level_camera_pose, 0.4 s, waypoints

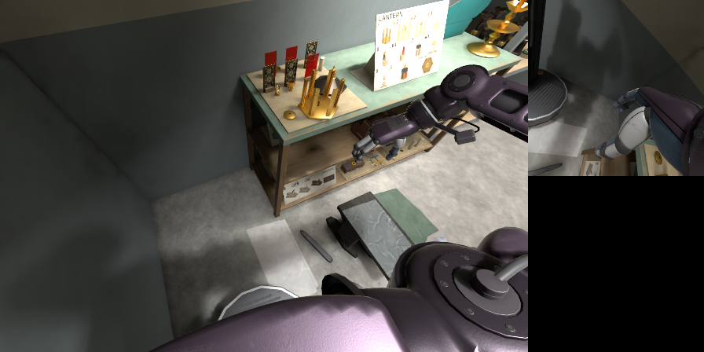R 269 409 330, 0 100 -1, -100 0 -4, 66, tips 13 0 104, 20 79 105, 5 78 105, -8 33 55, -18 33 50. Base. Head -18 56. Camera 624, 0 83 56, 100 0 0
R567602332500600499400500496066t500500500i500500500m500500500r500500500l500500500 B500500500 E500500

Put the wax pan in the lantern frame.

R567602333500600500400500496066i501499500l500500499 B545501498 E501500
